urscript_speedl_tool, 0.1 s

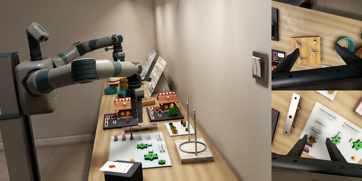R -34 521 1569, 0 100 1, 36 1 -93, 68. L -152 418 2323, 0 100 0, -40 0 92, 128. Base. Camera 643, -2 23 97, 100 8 0

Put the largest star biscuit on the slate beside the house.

speedl(in_tool([-0.040, 0.227, 0.043, 0.01, 0.00, -0.18]), a=5) # right
rq_move(120) # right
speedl(in_tool([0.001, -0.003, -0.001, 0.00, 0.00, 0.00]), a=5) # left
rq_move(0) # left
set_base([0.000, 0.000, 0.00])
